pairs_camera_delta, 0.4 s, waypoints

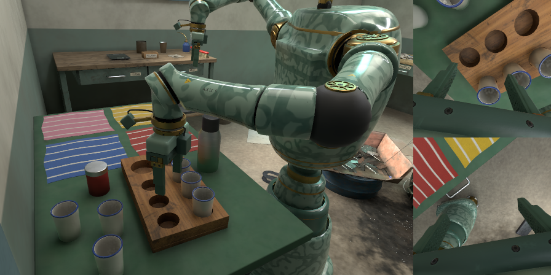R -53 -336 1171, -11 89 44, -11 -45 88, 110. L -84 91 602, -6 89 46, 31 -42 85, 78. Base. Camera 1297, 6 -89 -45

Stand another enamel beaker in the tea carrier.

R: position x=+0 y=+0 z=+0 | L: position x=+0 y=+0 z=+0 | base forward=+48 left=+0 turn_left=+0.0
